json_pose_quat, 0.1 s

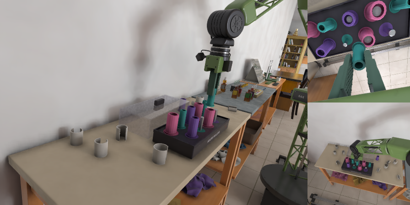R 1027 158 170, -1 0 -100, -84 -55 1, 23. Base. Camera 1486 743 332, -36 -89 -29, -93 34 11
{"arm": {"position": [1.027, 0.158, 0.170], "rotation": [0.003, 0.880, -0.475, -0.006], "gripper": 0.023}, "base": [0.000, 0.000, 0.000]}

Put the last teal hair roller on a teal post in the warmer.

{"arm": {"position": [1.055, 0.174, 0.156], "rotation": [0.000, 0.880, -0.475, -0.003], "gripper": 0.017}}
